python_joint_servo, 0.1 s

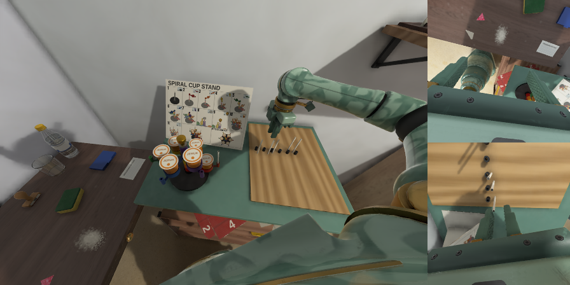R joints 70 71 -68 104 118 -110 -9, 430 -404 167, -1 0 -100, -97 24 1, 20. L joints 112 78 -83 116 -130 140 -131, 361 387 347, 0 0 -100, 89 -45 0, 110. Torso joints 382. Base. Camera 124 -28 577, 62 -24 -75, -36 -93 0
right.servo_j([1.215, 1.246, -1.179, 1.816, 2.057, -1.920, -0.163])
right.gripper.move(0.020)
left.servo_j([1.955, 1.368, -1.449, 2.033, -2.270, 2.452, -2.280])
left.gripper.move(0.110)
torso.move(0.382)
base.move(0.000, 0.000, 0.000)

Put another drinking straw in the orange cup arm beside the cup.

right.servo_j([1.157, 1.301, -1.156, 1.733, 2.019, -1.849, -0.332])
left.servo_j([1.955, 1.368, -1.450, 2.032, -2.271, 2.452, -2.280])
